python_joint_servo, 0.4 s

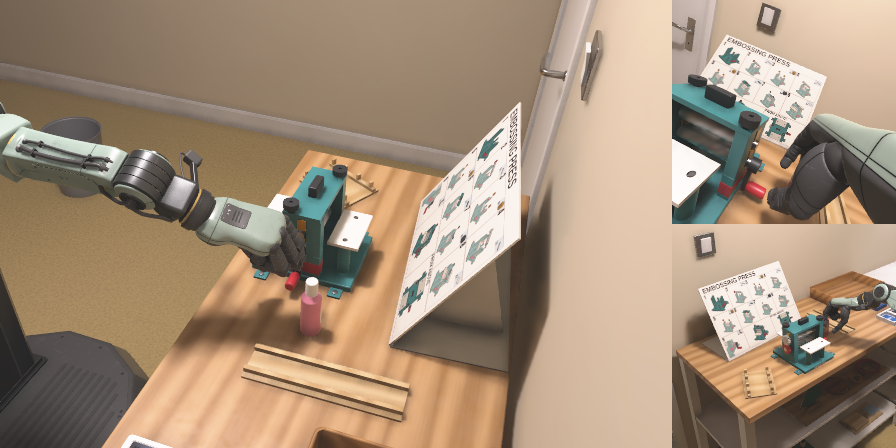R joints 5 1 94 26 -45 -13, 643 53 90, 26 28 -92, 96 3 27, 19, tips 19 30 149, 20 83 150, 8 53 90, -13 49 80. Torso joints 763. Camera 938 -666 774, -22 76 -61, 95 31 5
arm.servo_j([0.086, 0.020, 1.636, 0.451, -0.785, -0.229])
arm.gripper.move(0.019)
arm.move_thumb(0.019, 0.030, 0.149)
arm.move_index(0.020, 0.083, 0.150)
arm.move_middle(0.008, 0.053, 0.090)
arm.move_ring(-0.013, 0.049, 0.080)
torso.move(0.763)

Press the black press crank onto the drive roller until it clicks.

arm.servo_j([0.024, 0.085, 1.477, 0.347, -0.760, -0.135])
arm.gripper.move(0.020)
arm.move_thumb(0.019, 0.029, 0.149)
arm.move_index(0.019, 0.083, 0.150)
arm.move_middle(0.008, 0.052, 0.089)
